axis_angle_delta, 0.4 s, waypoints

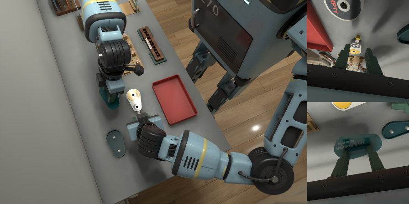R 477 -46 129, 26 -3 -96, 14 99 1, 41. L 419 70 62, -15 -61 -77, 97 -24 0, 34. Base. Camera 530 330 856, -21 -34 -92, -85 53 0

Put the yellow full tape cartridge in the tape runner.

right position: 0.0 0.0 0.0; gripper: 3.1
left position: -0.8 -2.3 -4.3; rotation: -0.58 -0.82 0.05 0.5
base: 0.0 0.0 0.0
